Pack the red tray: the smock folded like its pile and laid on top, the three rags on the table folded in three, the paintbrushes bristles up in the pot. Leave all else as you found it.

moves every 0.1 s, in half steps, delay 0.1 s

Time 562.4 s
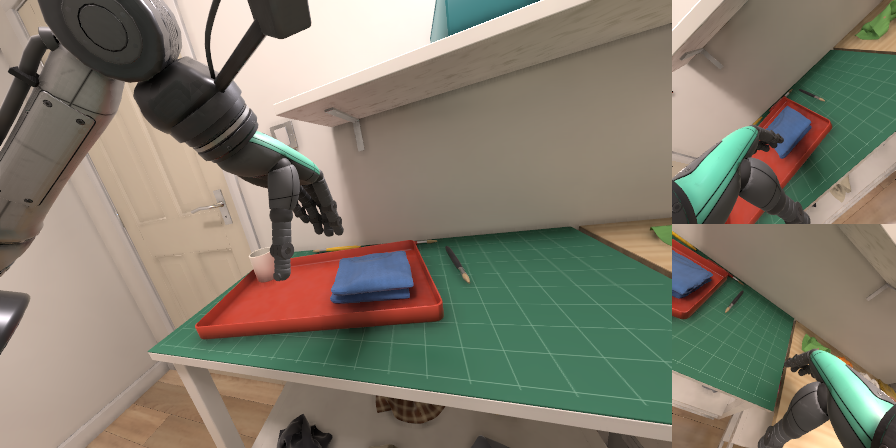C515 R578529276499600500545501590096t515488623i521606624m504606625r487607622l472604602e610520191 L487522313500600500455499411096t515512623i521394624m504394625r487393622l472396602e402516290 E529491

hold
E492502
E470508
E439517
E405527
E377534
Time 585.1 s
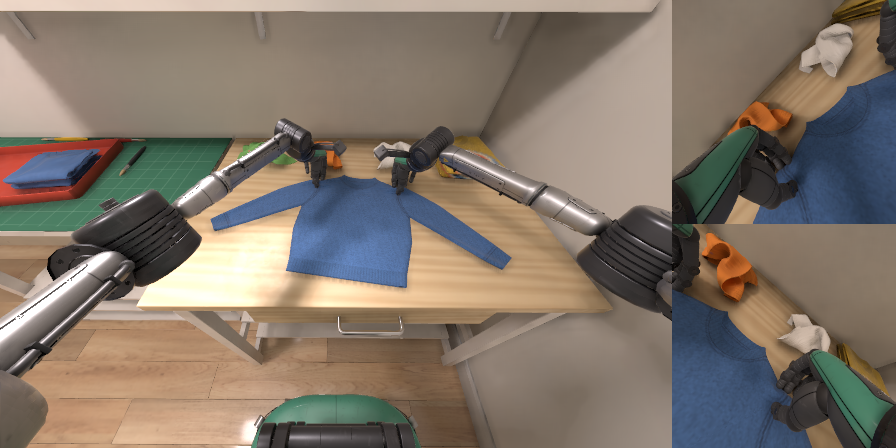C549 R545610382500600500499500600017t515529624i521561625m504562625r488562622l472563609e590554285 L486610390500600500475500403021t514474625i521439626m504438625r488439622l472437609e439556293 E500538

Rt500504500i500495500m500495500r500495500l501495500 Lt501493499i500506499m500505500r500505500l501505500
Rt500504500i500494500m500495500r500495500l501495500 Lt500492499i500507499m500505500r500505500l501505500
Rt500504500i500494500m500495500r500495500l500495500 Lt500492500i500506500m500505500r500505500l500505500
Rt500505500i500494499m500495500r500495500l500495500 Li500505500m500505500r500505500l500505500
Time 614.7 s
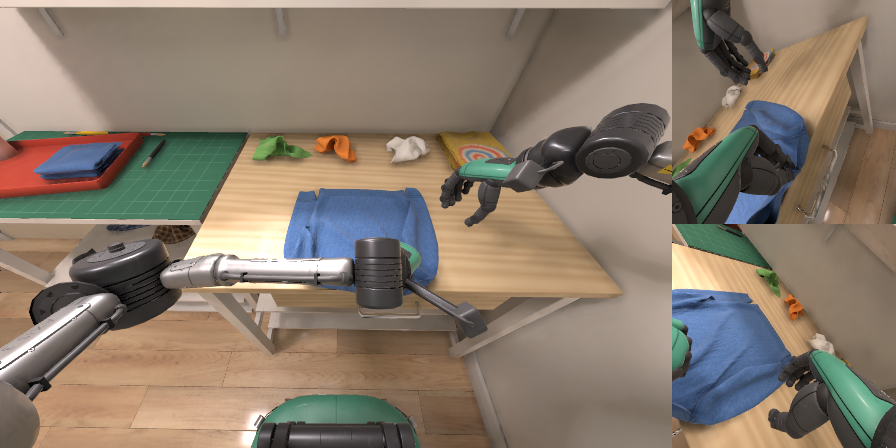C549 R560579327500600500457500590041t515519624i522575626m504575626r487576621l473577609e626536241 L529603297500600500443500418000t516458624i522449626m506454625r488453621l472451609e431571284 E500538

L503520472e504506496
L503522474
L503522478
L503516484
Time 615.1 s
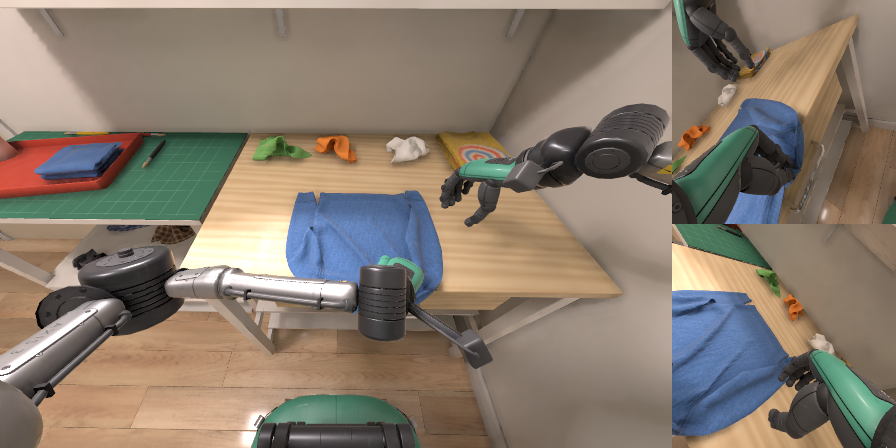C549 R560580327500600500457500590041t515519624i521575626m504575626r487576621l473577609e626536241 L529608292500600500443500418000t516458624i522449626m506454625r488453621l472451609e431572284 E500538

hold
hold
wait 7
Lt503471485i497517492m499506496r500499501l500499500
Lt502485493i498506497m499497499r499492501l499494501
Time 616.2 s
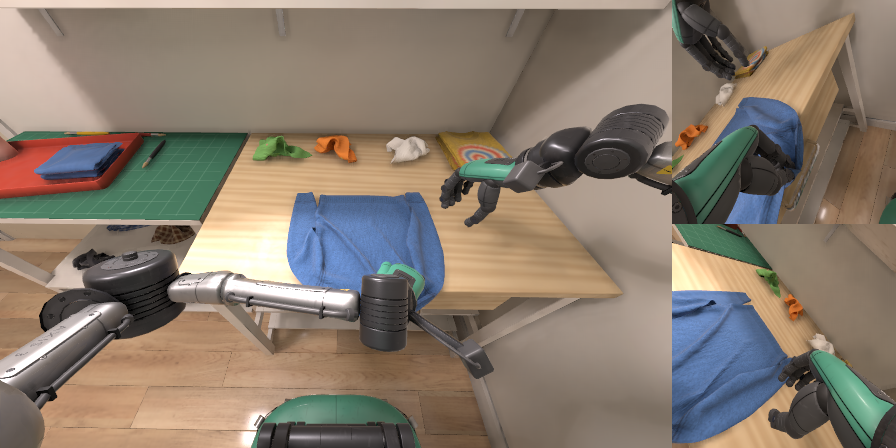C549 R560580327500600500457500590041t515519624i521575626m504575626r487576621l473577609e626536241 L530609291500600500443500418000t516458624i522449626m506454625r488453621l472451609e432573283 E500538

Lt500505498i499491500m499482502r500487501l499485501
Lt500516500i499485499m499479502r500485500l500483500
Lt500520501i499485499m500483502r501491499l501489499
Lt500514502m500492500r500492499l501494499
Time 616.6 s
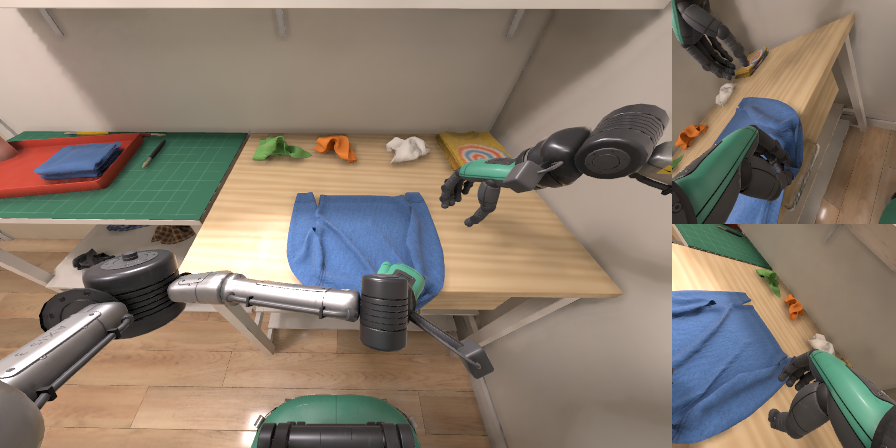C549 R560580327500600500457500590041t515519624i521575626m504575626r487576621l473577609e626536241 L530609291500600500443500418013t515466623i521438625m504438625r487439622l472436610e432573283 E500538

Lt500504501i500497500r500494500l501496500
hold
Ll500498500
hold
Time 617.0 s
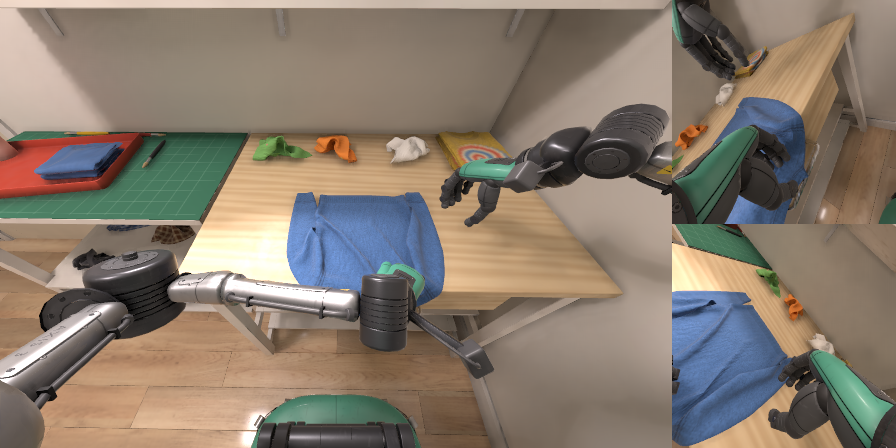C549 R560580327500600500457500590041t515519624i521575626m504575626r487576621l473577609e626536241 L530609291500600500443500418027t515474625i521432625m504433625r487432622l473430609e432573283 E500538

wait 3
L498478500t500501500i500499500m500499500r500499500l500499500
L498454500t500502500i500498500m500498500r500498500l500497500
L496444502m500498500r500498500
L490448508t500502500i500498500m500498500r500498500
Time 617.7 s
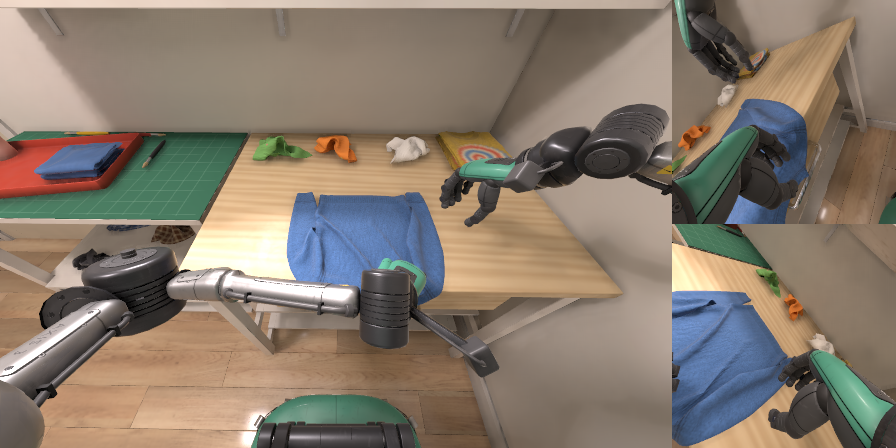C549 R560580327500600500457500590041t515519624i521575626m504575626r487576621l473577609e626536241 L530604291500600500443500418028t515475625i521432625m504432625r487431622l472429609e432572284 E500538

L477452519500502500500t500502500i500498500m500498500r500498500l500499500
L464458532500504500500t500502500m500498500r500498500l500498500
L452462542500506500500t500502500i500498500m500498500r500498500e444472505
L444464551500506500500t500502500i500498500m500498500r500498500l500498500e434468499
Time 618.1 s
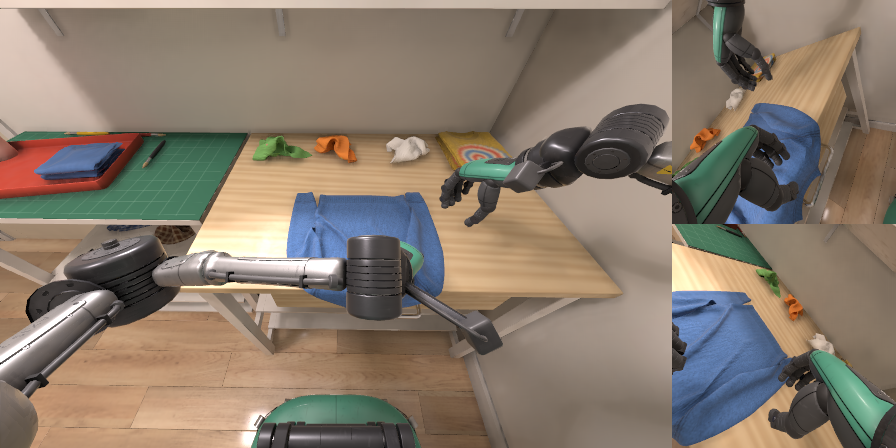C549 R560580327500600500457500590041t515519624i521575626m504575626r487576621l473577609e626536241 L524594295500600500442500419034t515477625i521429625m504429626r487428622l472426609e425567285 E500538

L441464553500506500500t500503500i500498500m500498500r500498500l500498500e432472493
L439466553500506500500i500498500m500498500e433474487
L439470553500506500500t500502500i500498500m500498500r500498500l500498500e437476485
L441470555500504500500t500502500i500498500m500498500r500498500l500498500e441476483
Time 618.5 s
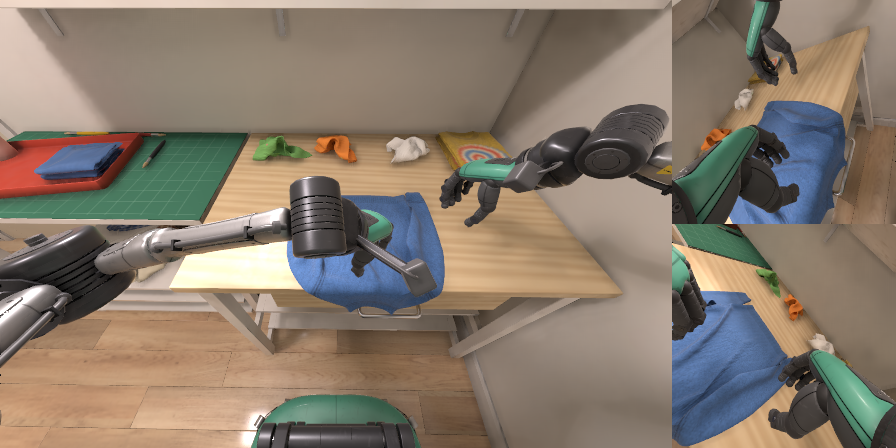C549 R560580327500600500457500590041t515519624i521575626m504575626r487576621l473577609e626536241 L510586306500600500438500422039t515480625i521426625m504426626r487426622l472424609e411561282 E500538

L439476555500504500500t500502500i500498500m500498500r500498500l500498500e445478481
L439482557t500502500i500498500r500498500l500498500e449480477
L437490559t500502500m500498500l500498500
L437492559t500502500i500498500r500498500l500498500
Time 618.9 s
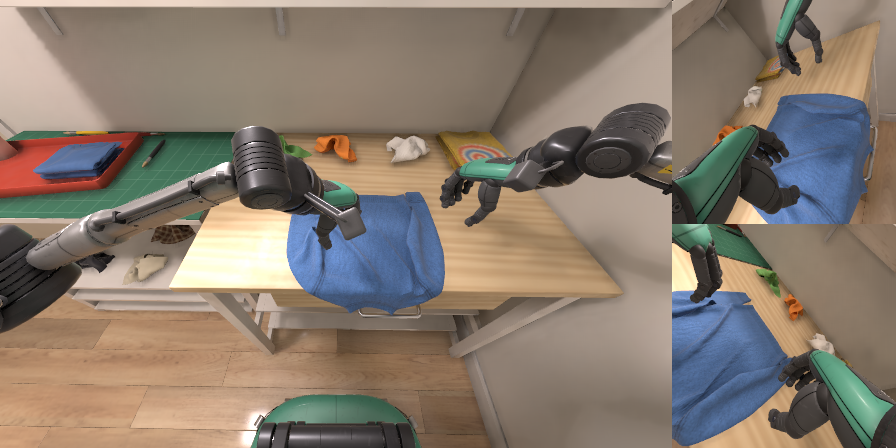C549 R560579327500600500457500590041t515519624i521575626m504575626r487576621l473577609e626536241 L497582317500600500436500423043t515482625i521424625m504424626r487424622l472422609e401557277 E500538

L437496559
L439494559t501502500i500498500m500498500r500498500l500498500
L437494561
L437496559t500502500i500498500m500498500r500498500l500498500
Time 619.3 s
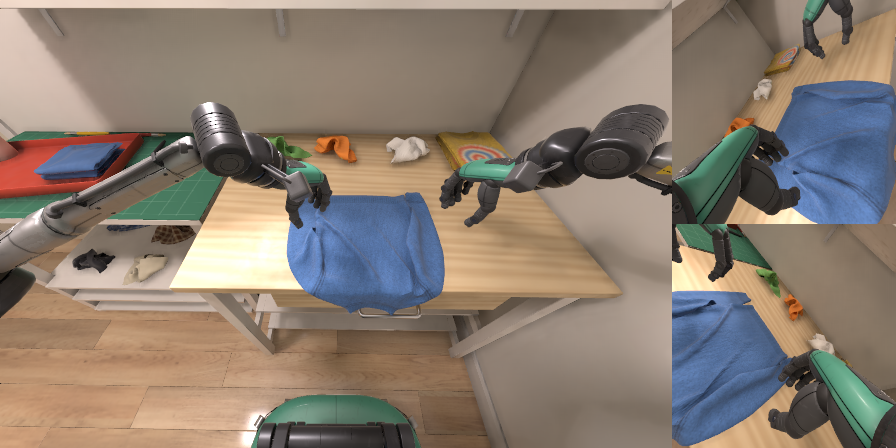C549 R560580327500600500457500590041t515519624i521575626m504575626r487576621l473577609e626536241 L485581328500600500436500423046t515484625i521422625m504423626r487422622l472420609e395555273 E500538

L437496559
L439496559500500500500t500502500i500498500m500498500r500498500l500498500
L437494561
L441496557
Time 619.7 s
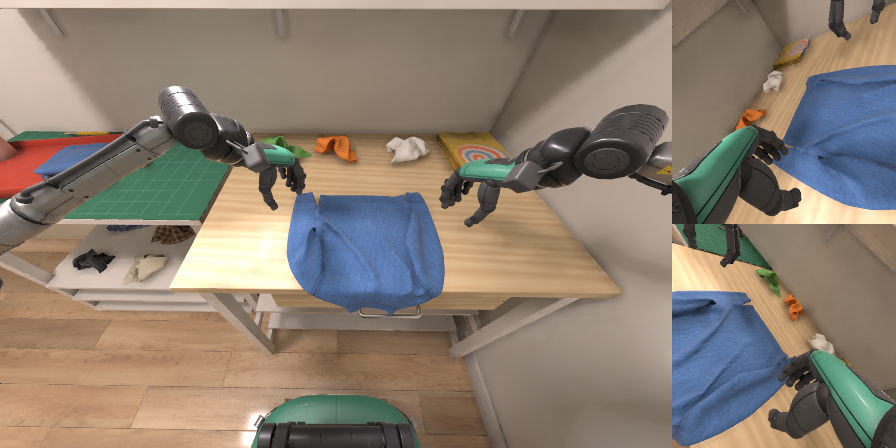C549 R560580327500600500457500590041t515519624i521575626m504575626r487576621l473577609e626536241 L471580340500600500436500423050t515486625i521420625m504420626r487420622l472418609e392553270 E500538

L464496536
L487498511
hold
hold
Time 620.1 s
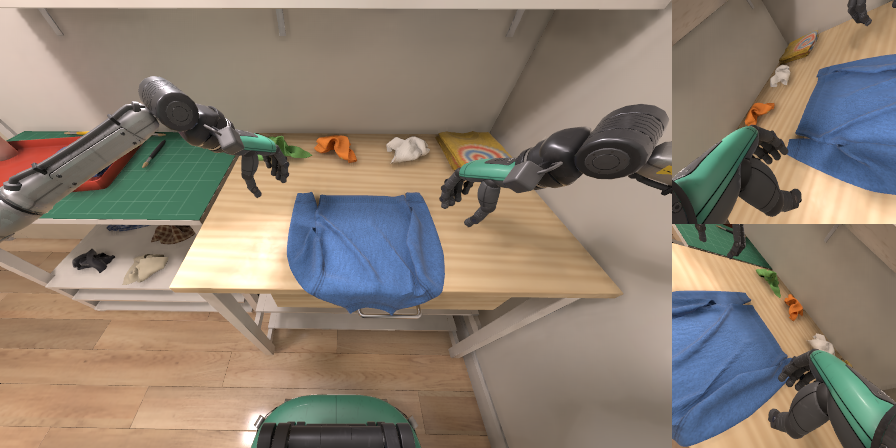C549 R560580327500600500457500590041t515519624i521575626m504575626r487576621l473577609e626536241 L462580347500600500436500423052t515486625i521420625m504419626r487419622l472417609e391552269 E500538

hold
L500500500
hold
R496500496498502502500
R488500493496504508500
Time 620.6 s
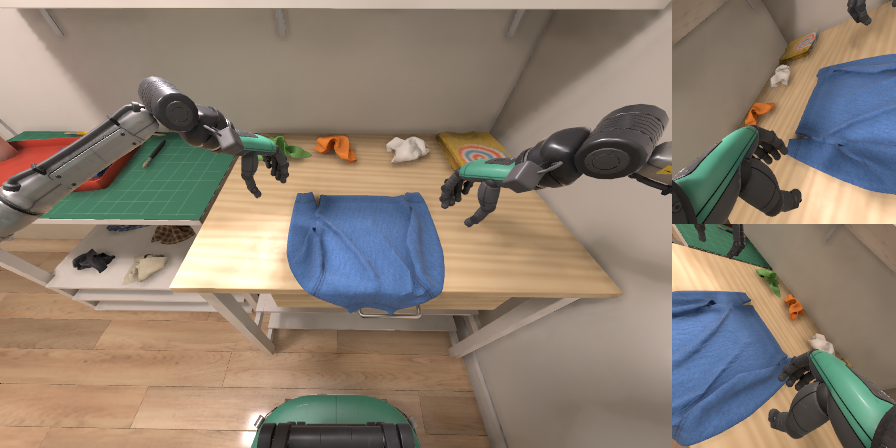C549 R559580327499600499458500591041t515519624i521575626m504575626r487576621l473577609e626536241 L462580347500600500436500423052t515486625i521420625m504419626r487419622l472417609e391552269 E500538

R479500489493506516500
R471498485489508525500
R463498482486510533500
R455494478482512539500
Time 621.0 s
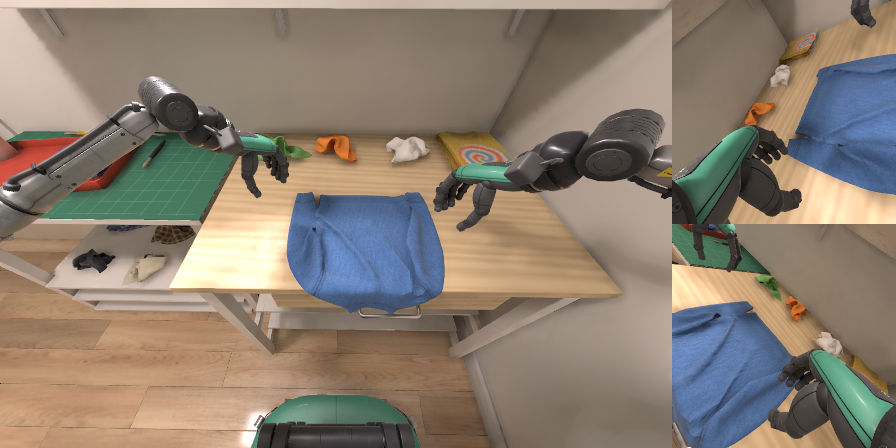C549 R554580324486599493462501592041t515519624i521575626m504575626r487576621l473577609e626536241 L462580347500600500436500423052t515486625i521420625m504419626r487419622l472417609e391552269 E500538

R449488475476516543500
R443482473470520550500e502492496
R441476473467524556500
R441466475463528560500
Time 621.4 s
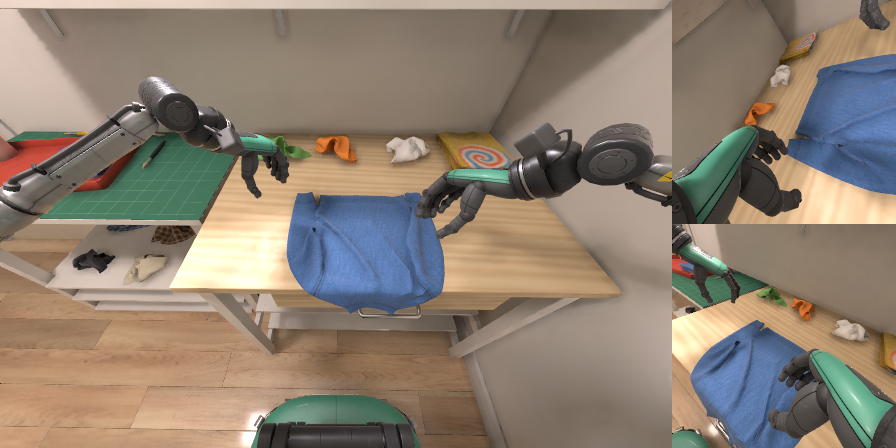C549 R542576318454586478473510596041t515519624i521575626m504575626r487576621l473577609e627536240 L462580347500600500436500423052t515486625i521420625m504419626r487419622l472417609e391552269 E500538

R441458477455530564500
R445448485449534569500
R454440492444538571500
R464436500438540573500
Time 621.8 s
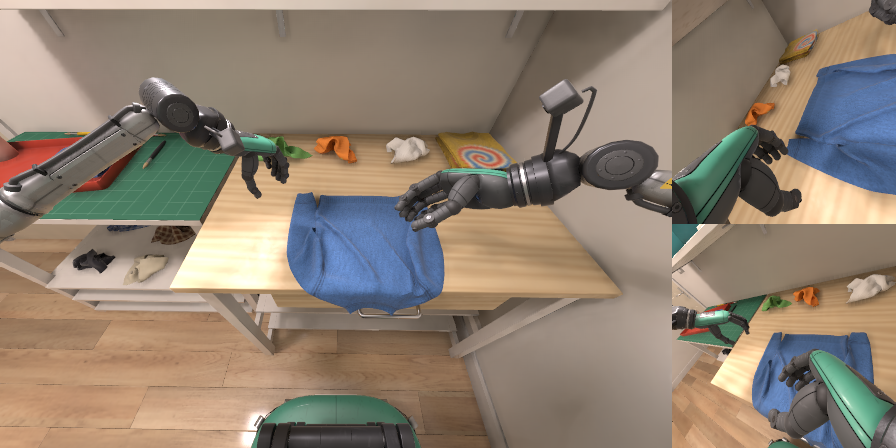C549 R529565313416545470486535592041t515519624i521575626m504575626r487576621l473577609e627535238 L462580347500600500436500423052t515486625i521420625m504419626r487419622l472417609e391552269 E500538

R477434511432540576500
R489436523426542576500
R504440534420544578500
R518448543416546580500
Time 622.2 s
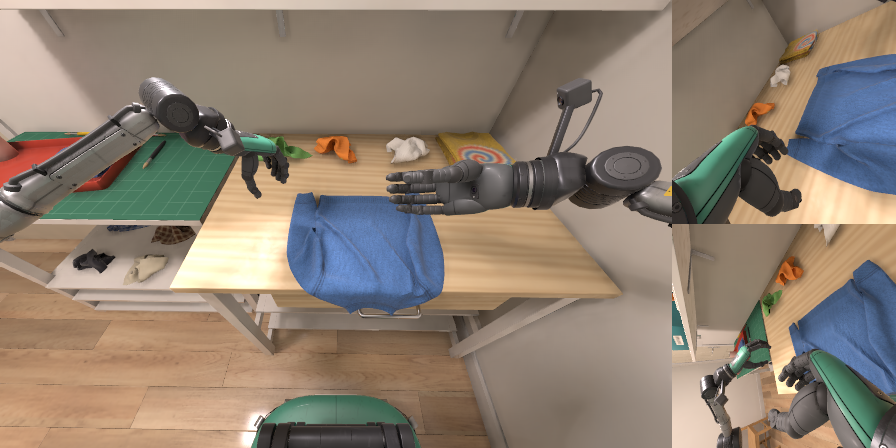C549 R524548318403477497480576562041t515519624i521575626m504575626r487576621l473577609e627535236 L462580347500600500436500423052t515486625i521420625m504419626r487419622l472417609e391552269 E500538

R533458556414548580500
R545470566412548581500
R558488569410548583500
R565508565410550583500
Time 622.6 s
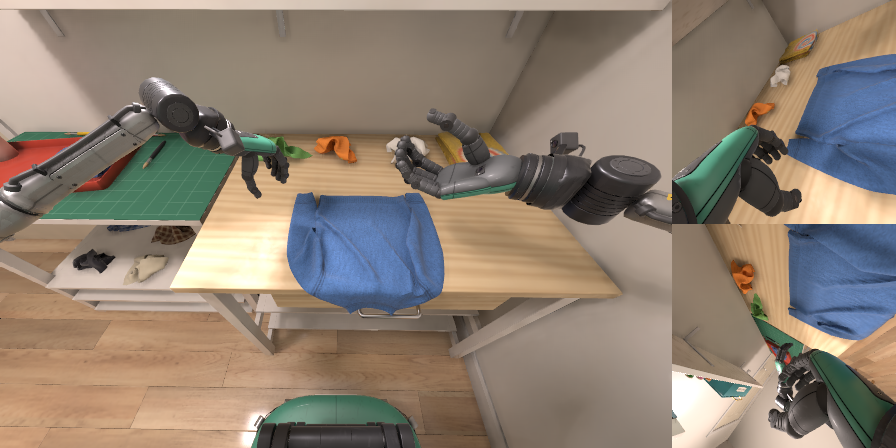C549 R532540332429448548453585522041t515519624i521575626m504575626r487576621l473577609e628535235 L462580347500600500436500423052t515486625i521420625m504419626r487419622l472417609e391552270 E500538

R567530555408548581500
R564550541408546581500
R559564527410546579500
R549576514410544577500
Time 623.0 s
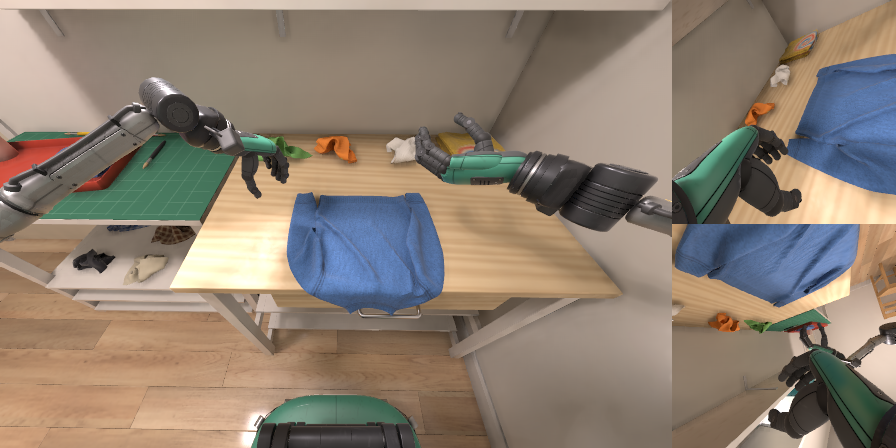C549 R548549345480475595415552496041t515519624i521575626m504575626r487576621l473577609e628535234 L462580347500600500436500423052t515486625i521420625m504419626r487419622l472417609e391552269 E500538

R538580498412544573500
R529582487413542568500
R525576483417544562500
R524564491423548554500
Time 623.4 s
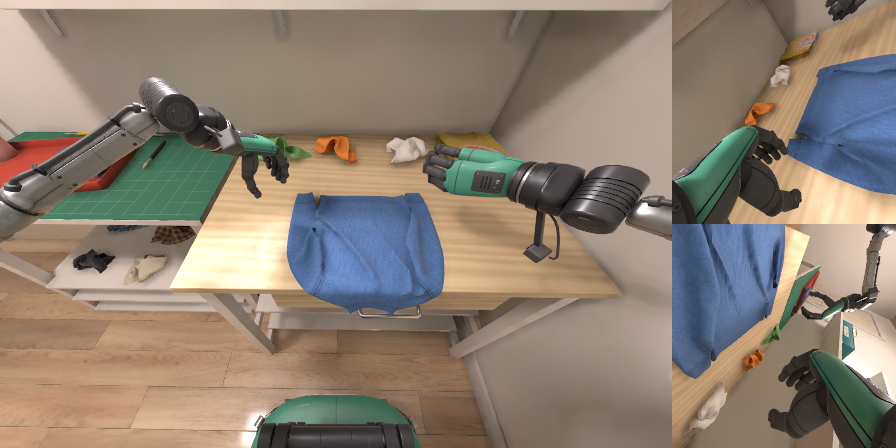C549 R557569344509538592400506507041t515519624i521575626m504575626r487576621l473577609e628535234 L462580347500600500436500423052t515486625i521420625m504419626r487419622l472417609e391552269 E500538

R518548497428546546500
R510534494434540537500
R499524486440534533500
R493516480443530529500
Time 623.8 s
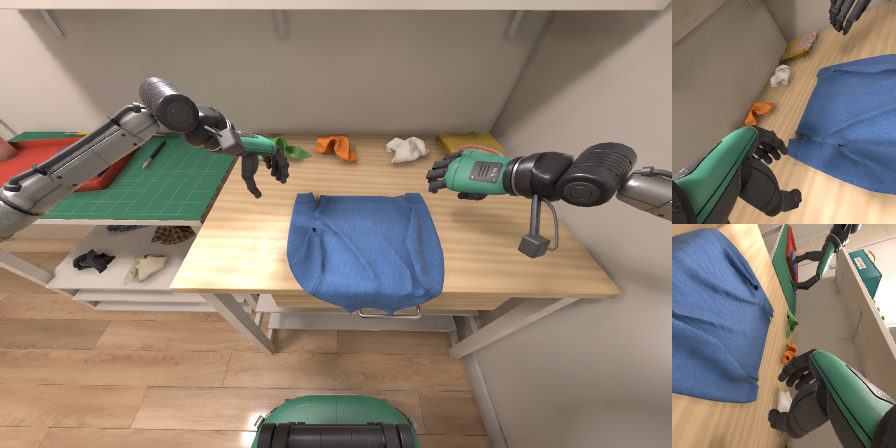C549 R560581341515582555409490540041t515519624i521575626m504575626r487576621l473577609e627537239 L462580347500600500436500423052t515486625i521420625m504419626r487419622l472417609e391552269 E500538

R489510477449526527500
R487504475455520522500
R485500475461516520500
R485498479467512516500
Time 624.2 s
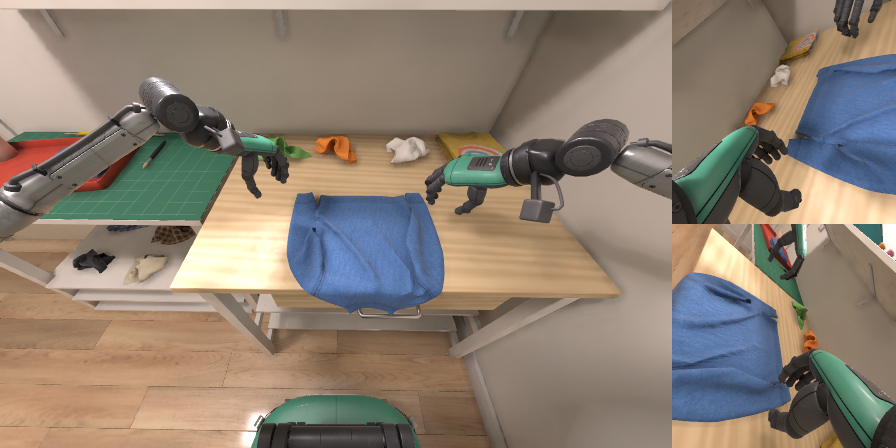C549 R558583335507598519419495558041t515519624i521575626m504575626r487576621l473577609e625539245 L462580347500600500436500423052t515486625i521420625m504419626r487419622l472417609e391552269 E500538

R487496483475508511500
R491496486482506509500
R496496490490504504500
R498498496496502502500
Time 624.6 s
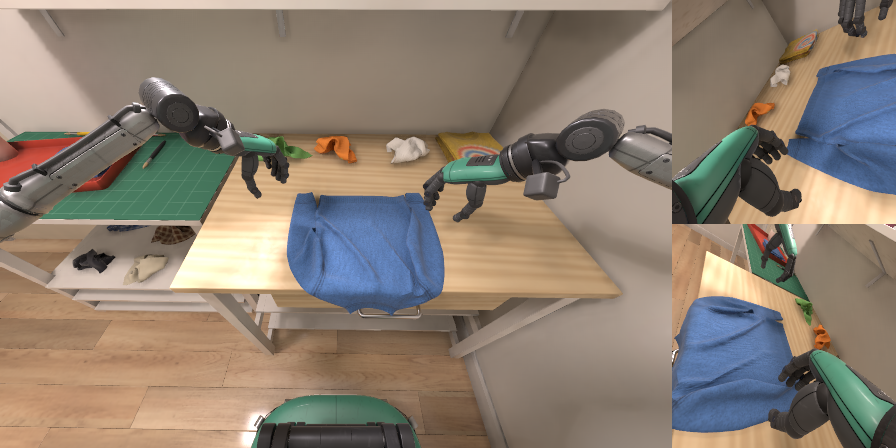C549 R555583330500600501423500564041t515519624i521575626m504575626r487576621l473577609e624540248 L462580347500600500436500423052t515486625i521420625m504419626r487419622l472417609e391552269 E500538

hold
hold
R499506524500492500500t500499500i500501500 L515510513500512500500i500501500m500501500l501501500
R498514548500484500500m500501500r500501500l500501500 L529520527500522500500t500499500r500501500
R497518562500482498500t500499500 L536526534500528500500
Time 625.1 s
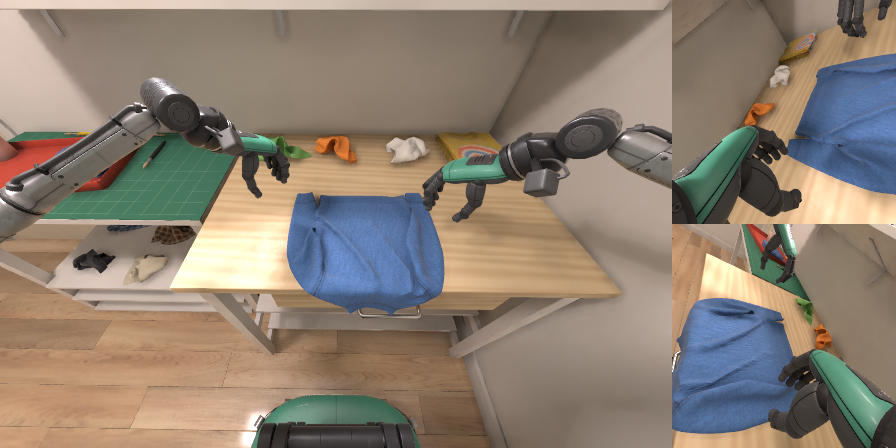C549 R555584334500600500421500561042t515519624i522575626m504575626r487576621l473577609e622542253 L464581349500600500432500427052t515486625i521420625m504420626r487419622l472417609e394553273 E500538

R497518562500482498500t500499500i499501500m500502500r500501500l500502500 L534526536500528500500l500501500
R495516560500482500500l500501500 L534524532500528500500i500501500m500501500r500501500
R495516558500482500500t500498501i500501500r500501500l500501500 L534522530500528500500i500500501r500501500l500501500
R497518558502482500500t500499501 L534524530502528500500t500495499i500502500m500502499
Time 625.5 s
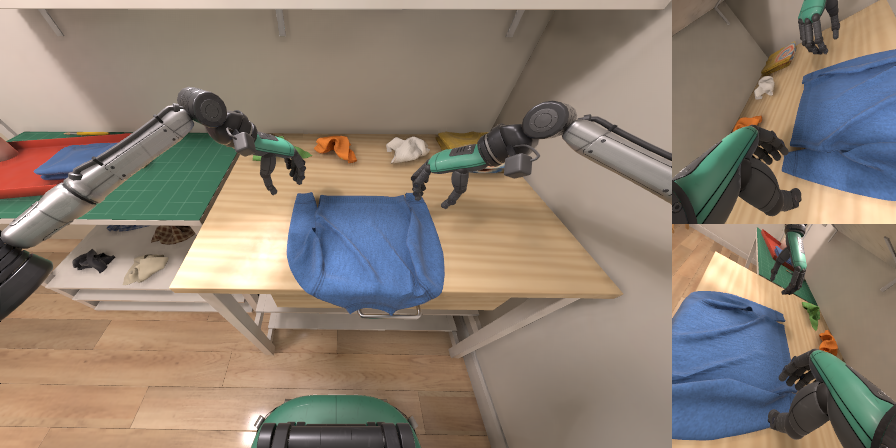C549 R553587344500600499414500551044t515518624i521576626m504577626r487577621l472579609e616546262 L470586355500600500420500440050t515486625i521421625m504420626r487420622l473419609e401555278 E500538

R497518560502482498500t500499500i500501500m500501500r500501500l500501500 L534524532502528500500t500499500i500501500m500501500r500501500l500501500
R497520558500482498500r500501500 L534526532500528500500t500496500i500503500m500502500
R497522556500482500500 L532526530500526500500t500501500i500501500m501500500
R499530550502488500500 L529532525502516500500
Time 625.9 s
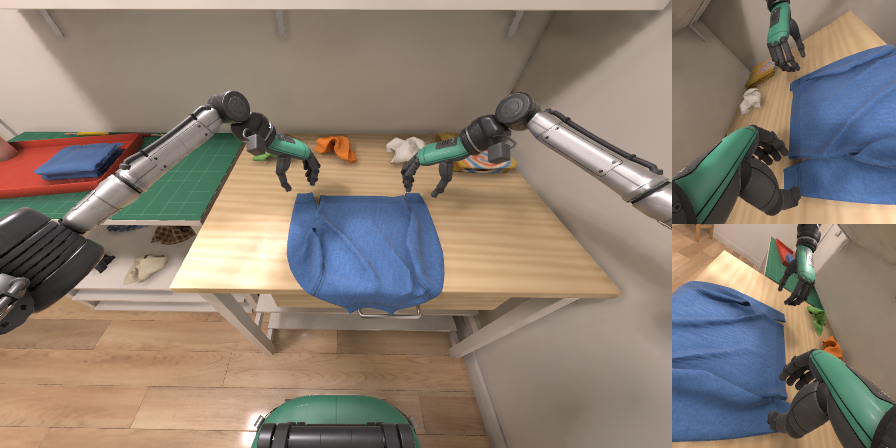C549 R552591357500600499408501539046t515516625i521577626m504578626r487578621l472580609e606549274 L477592363500600500409499458046t515483624i521422625m504422625r487421622l473419609e412556285 E500538

R498536546 L525534519502508500500i500499500
R498544540 L523540515e528504509
R498544536 L521538513
R499528522 L512524509m499500500
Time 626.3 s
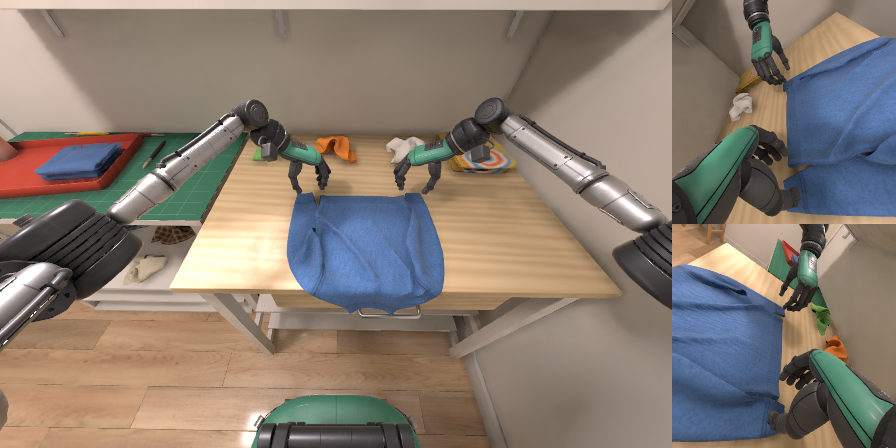C549 R551599367500600500406500534046t515516624i521577626m504578626r487578621l472580609e596552282 L482599368500600500406500466047t515484624i521422626m505422625r487421622l473420609e421556289 E500538

R500508508
hold
hold
L500500498
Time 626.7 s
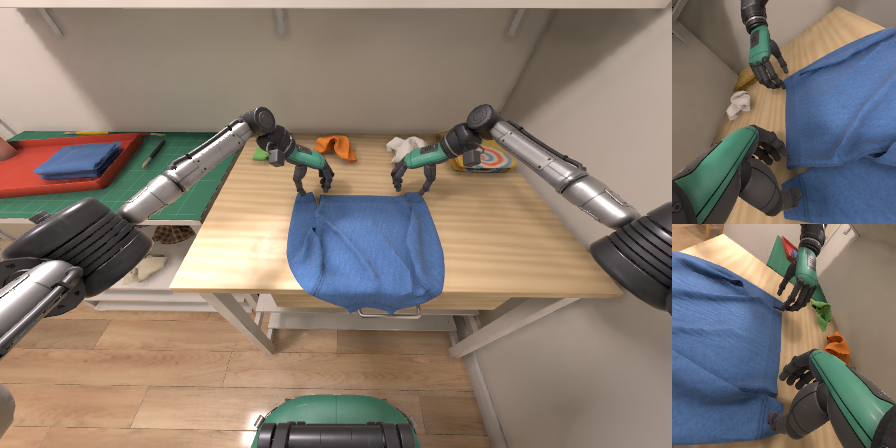C549 R550602370500600500406500534046t515516624i521577626m504578626r487578621l472580609e593552284 L484602369500600500406500465047t515484624i521422626m504422625r487421622l473420609e423557289 E500538

hold
R498506498500494500500 L502506498500504500500
R496516494500484500500 L504516496500514500500
R496524492500480500500 L506524494500520500500
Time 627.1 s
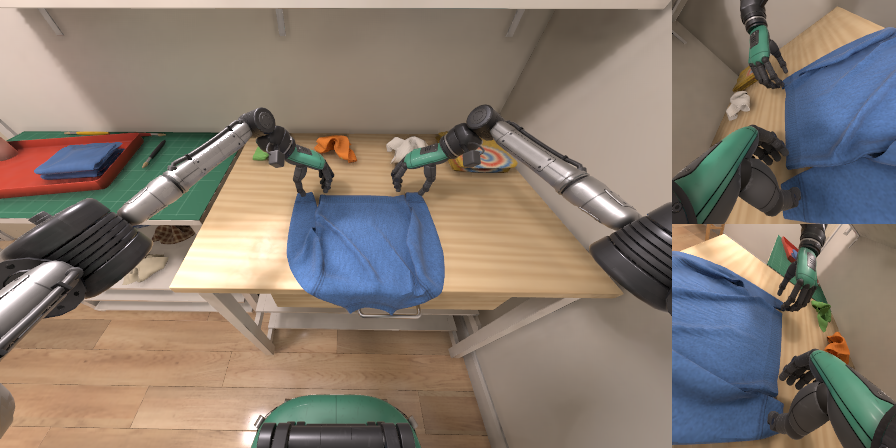C549 R550603370500600500406500533046t515516624i521577626m504578626r487578621l472580609e592553284 L484603369500600500406500466047t515484624i521422626m504422625r487421622l473420609e423557289 E500538

R498526492498482500500 L506526496500518500500
R498522494500488500500 L504522498500512498500
R498516496 L502516498500506500500
R500514498 L500512498
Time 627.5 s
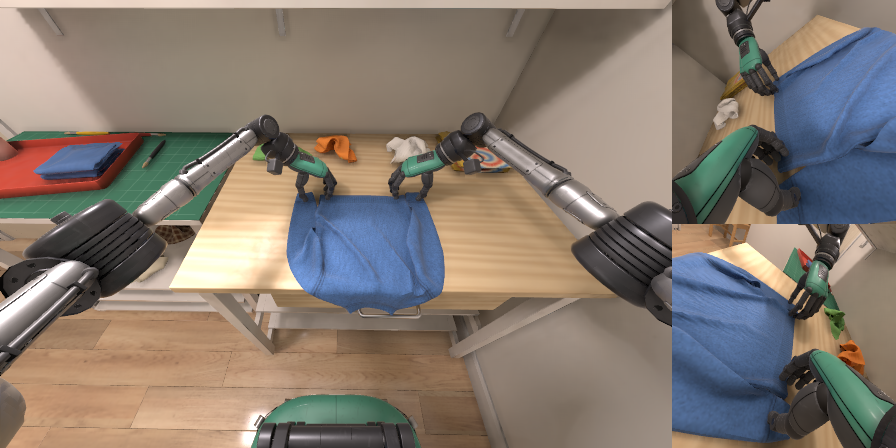C549 R550608368500600500402500521046t515516624i521577626m504578626r487578621l472580609e589554285 L485608368500600500402500478047t515484624i521422626m504422625r487421622l473420609e428558290 E500538

R500514500 L500512498
R500510500 L500512500
Ri500501500
Rt501500500
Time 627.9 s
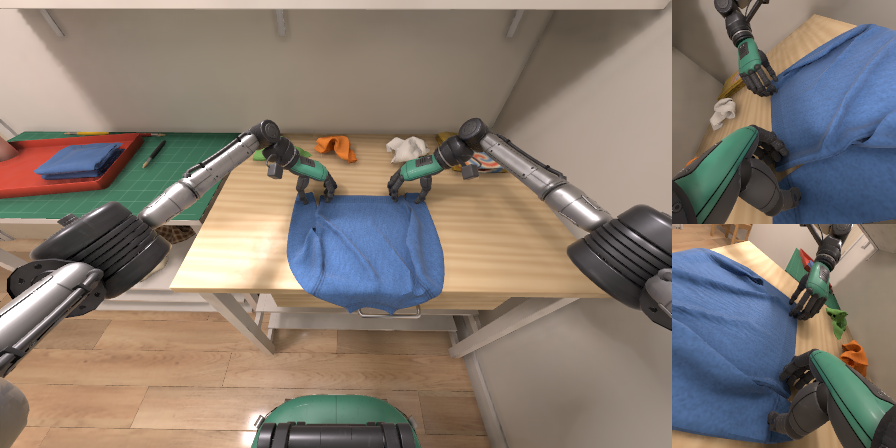C549 R550610368500600501402500520046t514516624i521577626m504578625r487578621l472580609e588555285 L485610368500600500402500479047t515484624i521422626m504422625r487421622l473420609e428559290 E500538

hold
R500506500498500498500 Lm501500501
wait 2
Rt500505500i500495500m500495500r500495500l500495500 Lt500495500i500505500m500505500r500505500l500504500
hold
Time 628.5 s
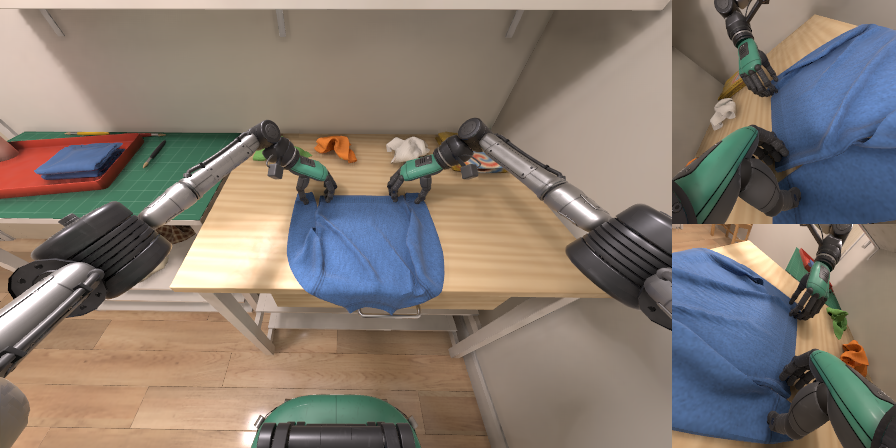C549 R550610368500600500402500520046t515516624i521577626m504577625r487578621l472580609e588555286 L485610368500600500402500479047t515484624i521423625m504423625r487421622l473420609e428559290 E500538

Rt500505500i500494500m500495500r500495500 Li500505500m500505500r500505500l500504500
Rt500504500i500494500m500495500r500495500l500495500 Lt500496500i500505500m500505500r500506500l500504500
Rt500504500i500494500m500495500r500495500l500495500 Li500505500m500505500r500506500l500504500
Rt500504500i500494500m500495500r500495500l500495500 Lt500496500i500506500m500505500r500506500l500504500
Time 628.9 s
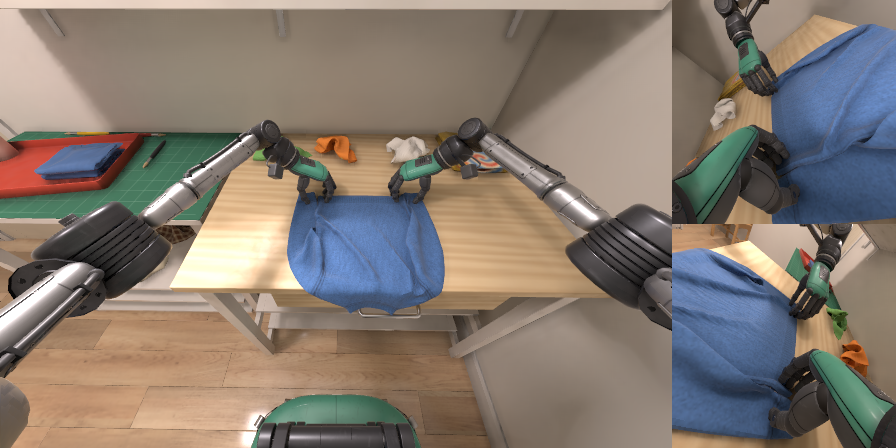C549 R549610368500600500402500520036t515521624i521571626m504572625r487572621l472574609e588555286 L485610368500600500402500479037t515480624i521428626m504428625r487428622l473425609e428559290 E500538

Rt500505500i500494500m500495500r500495500l500495500 Lt500496500i500506500m500505500r500506500l500505500
Rt500505500i500494500m500495500r500495500l500495500 Lt500496500i500506500m500505500r500506500l500505500
Rt500505500i500493500m500495500r500495500l500495500 Lt500496500i500507500m500505500r500506500l500505500
Rt500505500i500493500m500495500r500495500l500494500 Lt500496500i500507499m500505500r500506500l500505500
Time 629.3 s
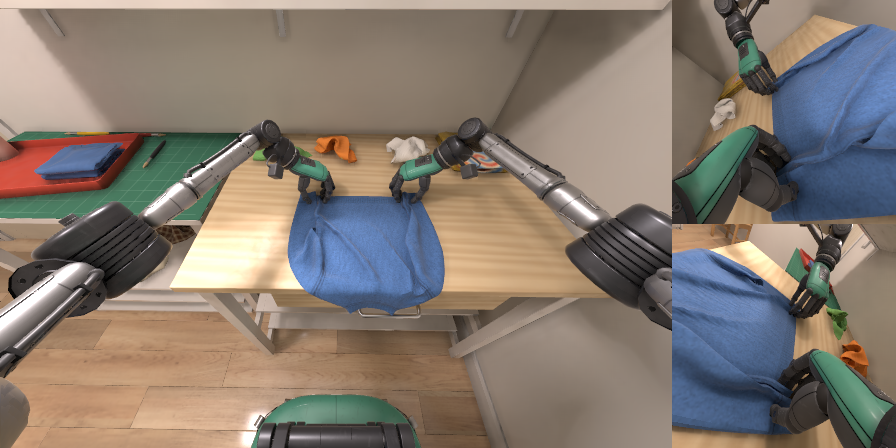C549 R549610368500600500402500520024t515526625i521565626m504565625r487564621l472566609e588555286 L486610368500600500402500479027t515476624i521433626m504435625r487437622l472431609e428559290 E500538

Rt500505500i500492499m500495500r500495500l500495500 Lt500495500i500508499m500505500r500506500l500505500
Rt500505500i500495499m500495500r500495500l500494500 Lt500495500i500508499m500505500r500506500l500506500
Rt500506500i500497499m500494500r500495500l500494500 Lt500495500m500505500r500506500l500506500
Rt500506500m500494500r500495500l500494500 Lt500495500m500505500r500506500l500506500
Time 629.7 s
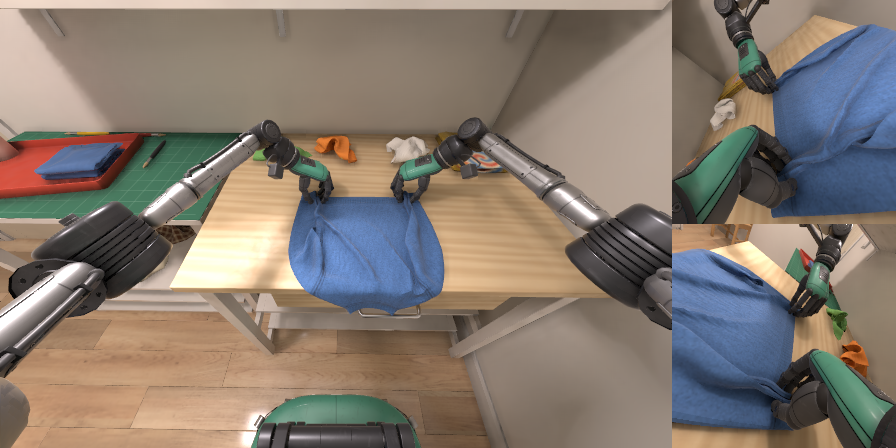C549 R549610368500600500402500520015t515531625i521561626m504560626r487559622l472560609e588555286 L486610368500600500402501479017t515471624i521438626m504440626r487443622l472437609e428559290 E500538

Rt500506499m500494499r500495500l501494500 Lt500495500i500501500m500506500r500506499l500506500
Rt500506499m500493499r500495500l501494500 Lt500495500m500506500r500506499l500506500
Rt500506499m500493499r500495500l500494500 Lt500494500m500506500l500506500
Rm500496499r500495500 Lt500494500i500501499m500504499l500506500
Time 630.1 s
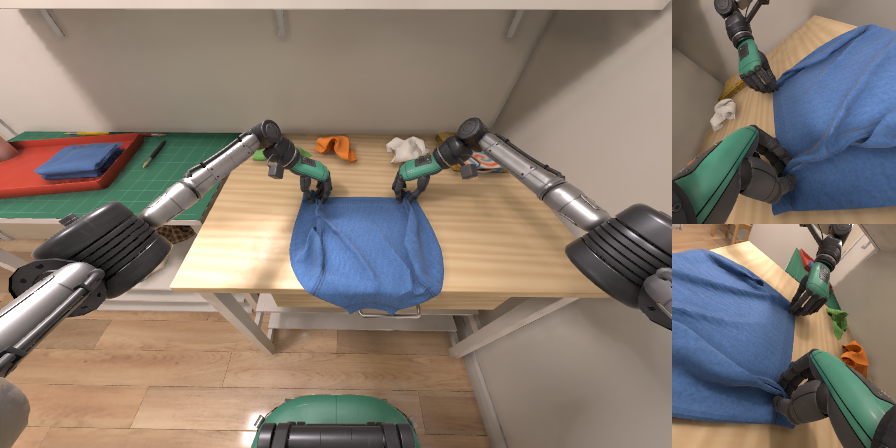C549 R549610368500600500402500520005t516538624i521561626m504555626r487552622l472552610e588555286 L486610368500600500402501479008t515465625i521440626m504446626r487452621l472446610e428559290 E500538

Rt499505500m500499499r500496500 Lt500494500m500501499
R506508500t499505500 Lt500494500
Rt499506500 Lt500493499
Rt500507499 Lt500493499
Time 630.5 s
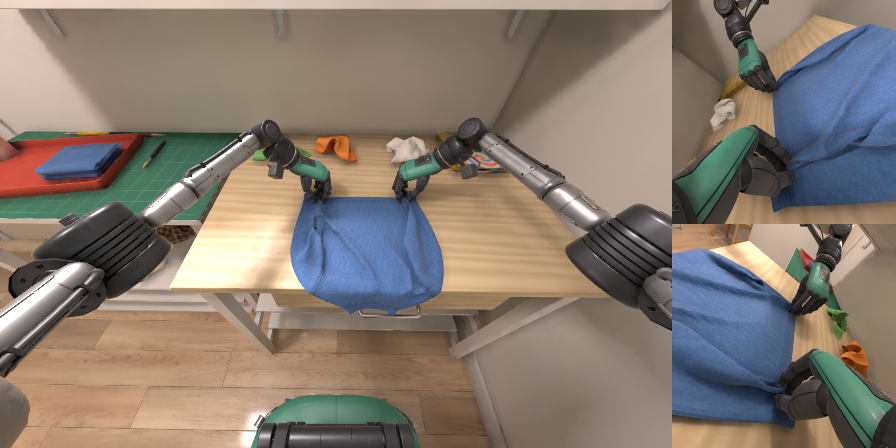C549 R549610368500600500402500520003t515540625i521561626m504555626r487547622l472549609e588555286 L486610368500600500402500479002t515460625i521440625m504446626r487453621l472451610e428559290 E500538

Rt500508497i500495498m500496498r500503500l501503500 Lt500492497i500503499m500503498r500496500l501496500
Rt501519492i500488496m501492497 Lt502482492i499509497m500506497
Rt503529485i499483493m501489495r500502500 Lt503471486i499515495m501510496l500497500
Rt504532483i499482493 Lt504469484i499516494m501511495
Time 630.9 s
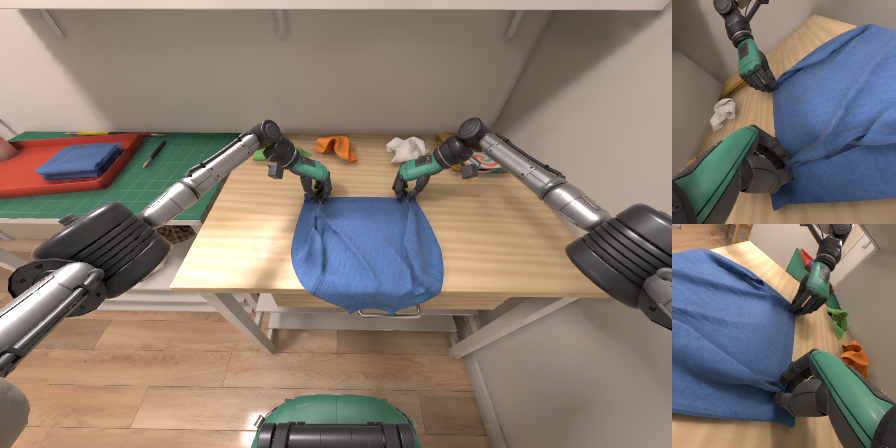C549 R549610368500600500402500520000t515542625i521559625m504556626r487550622l473551609e588555286 L486610368500600500402500479000t515457624i521441625m504445626r487449621l473447609e428559290 E500538

Rm501488494
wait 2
R506500504 L494498506
R508490508 L493490510
R509484512 L493484512
